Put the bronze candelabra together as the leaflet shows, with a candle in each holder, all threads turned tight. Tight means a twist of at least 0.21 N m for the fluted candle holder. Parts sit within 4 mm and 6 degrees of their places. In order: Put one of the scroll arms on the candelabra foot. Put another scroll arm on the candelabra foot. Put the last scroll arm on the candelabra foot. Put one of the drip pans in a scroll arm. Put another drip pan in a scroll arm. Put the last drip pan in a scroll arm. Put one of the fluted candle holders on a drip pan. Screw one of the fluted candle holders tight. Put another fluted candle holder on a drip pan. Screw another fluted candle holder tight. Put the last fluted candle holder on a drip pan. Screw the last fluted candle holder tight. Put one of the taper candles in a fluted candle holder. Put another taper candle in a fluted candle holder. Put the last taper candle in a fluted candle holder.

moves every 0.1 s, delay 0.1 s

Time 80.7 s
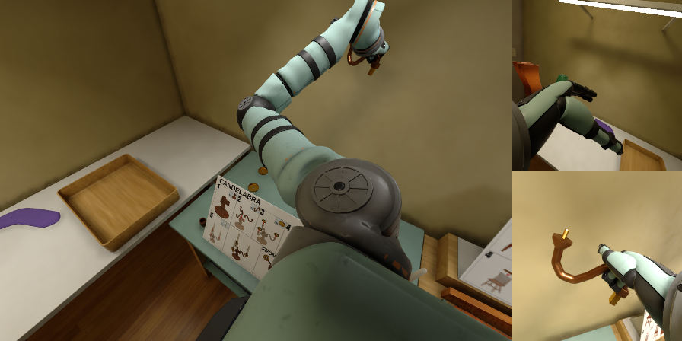C545 R580550407510588546594476526000t545584565i519539547m504538545e501559353 L372528254479544587598514517081t513510603i518411604m503411605e422497150 E446545

R490488517501502500500e519515504
R480492525501500500500e524521503
R470505530501497500500e529532500
R465522530501494500500e532541495
R465541526500492501500e534548489 L500499498
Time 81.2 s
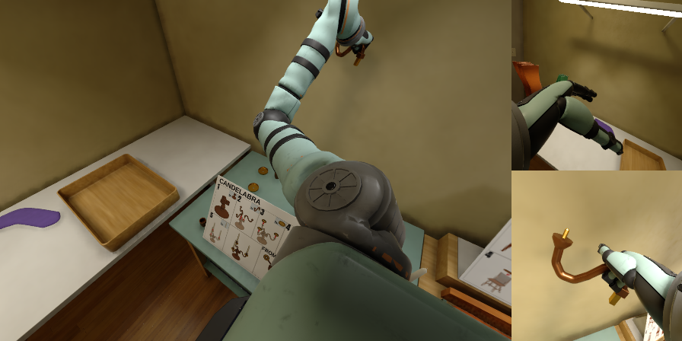C545 R569549420511588546593475526000t545584565i519539547m504538545e515574353 L371528254479544587598514517081t513510603i518411604m503411605e422497150 E446545

R470554518500493501500e537551482
R479563508501494501500e540551476
R487568500e544548470
R494571493e547541466
R501571487e549533464
